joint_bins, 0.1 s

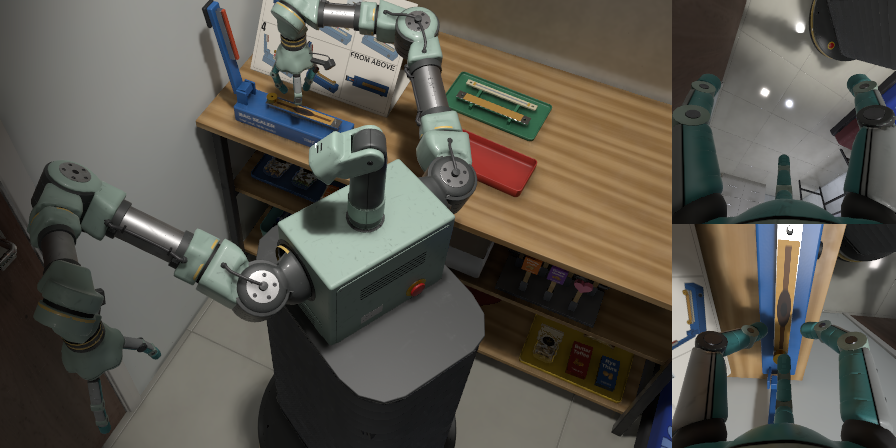R joints 107 31 -102 80 -110 109 99, 568 -192 923, -1 0 -100, -7 100 0, 44, tips 0 -30 146, 26 15 146, -26 15 147. L joints 116 31 45 124 10 125 58, 47 504 1051, 0 0 -100, 0 -100 0, 142, tips 0 82 147, 71 -41 147, -71 -41 147. Torso joints 243. Camera -587 496 2187, 49 -34 -80, -57 -82 1

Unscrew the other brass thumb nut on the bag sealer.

126 118 128 109 127 131 144 79 128 128 128 128 128 128 128 128 128 128 128 128 128 128 128 128 255 128 128 128 128 128 128 128 128 128 128
